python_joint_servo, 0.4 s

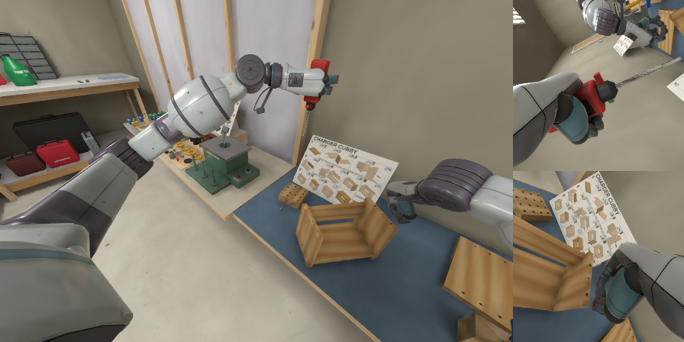R joints 108 46 -90 112 48 -72 46, 753 -142 999, 9 -25 -96, 93 36 -1, 0, tips 24 48 132, 28 65 135, 9 54 85. L joints 88 56 -43 105 -68 33 72, 817 175 1349, 93 -35 -10, 34 94 -11, 0, tips 13 -56 140, 27 -38 131, 8 -44 97. Torso joints 473. Base. Head 33 36. Camera 193 47 1449, 68 44 -59, 54 -84 0
right.servo_j([1.880, 0.808, -1.564, 1.948, 0.840, -1.262, 0.799])
right.gripper.move(0.000)
right.move_thumb(0.024, 0.048, 0.132)
right.move_index(0.028, 0.065, 0.135)
right.move_middle(0.009, 0.054, 0.085)
left.servo_j([1.543, 0.976, -0.746, 1.834, -1.180, 0.571, 1.259])
left.gripper.move(0.000)
left.move_thumb(0.013, -0.056, 0.140)
left.move_index(0.027, -0.038, 0.131)
left.move_middle(0.008, -0.044, 0.097)
torso.move(0.473)
base.move(0.000, 0.000, 0.000)
head.move(0.571, 0.633)

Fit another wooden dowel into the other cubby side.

right.servo_j([1.892, 0.668, -1.560, 1.855, 0.885, -1.193, 0.682])
right.gripper.move(0.006)
right.move_thumb(0.024, 0.040, 0.133)
right.move_index(0.026, 0.076, 0.136)
right.move_middle(0.009, 0.054, 0.090)
left.servo_j([1.545, 0.976, -0.752, 1.834, -1.183, 0.574, 1.268])
left.move_thumb(0.017, -0.075, 0.133)
left.move_index(0.027, -0.035, 0.128)
left.move_middle(0.009, -0.039, 0.093)
torso.move(0.474)
head.move(0.569, 0.633)
